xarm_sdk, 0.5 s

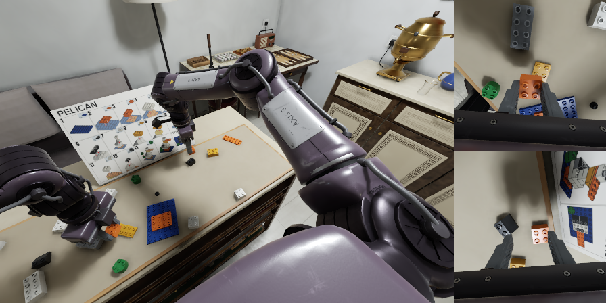R 635 -187 73, -1 0 -100, 99 -14 -1, 53. L 441 138 79, 0 1 -100, 80 -60 0, 31. Base. Camera 123 -45 581, 56 -38 -73, -56 -83 0
right.set_servo_cartesian([634.6, -186.5, 72.8, -179.6, 0.0, 81.9])
right.set_gripper_position(407)
left.set_servo_cartesian([441.0, 138.3, 79.1, -179.9, -0.4, 53.4])
left.set_gripper_position(236)
base.move(0.0, 0.0, 0.0)

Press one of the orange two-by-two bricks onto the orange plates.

right.set_servo_cartesian([654.3, -203.4, 58.0, -180.0, 0.2, 82.8])
right.set_gripper_position(412)
left.set_servo_cartesian([425.7, 30.9, 65.7, -180.2, -0.1, 73.9])
left.set_gripper_position(2)
base.move(-0.1, 0.1, 0.0)
